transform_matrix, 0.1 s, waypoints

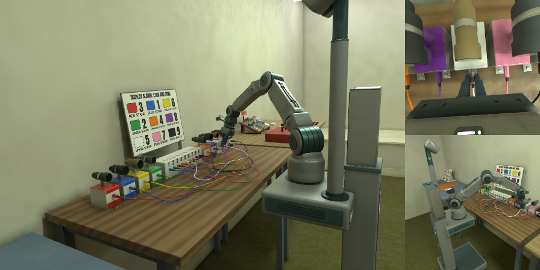R 641 -327 54, 34 2 -94, 5 -100 0, 10. Base. Camera -230 1176 440, 55 -81 -18, -83 -55 -5
matrix: 0.940 0.046 0.338 0.641 0.042 -0.999 0.019 -0.327 0.338 -0.004 -0.941 0.054; gripper: 0.010
base: 0.000 0.000 0.000

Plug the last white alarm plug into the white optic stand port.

matrix: 0.939 0.046 0.340 0.652 0.042 -0.999 0.018 -0.326 0.340 -0.003 -0.940 0.054; gripper: 0.000
base: 0.000 0.000 -0.001
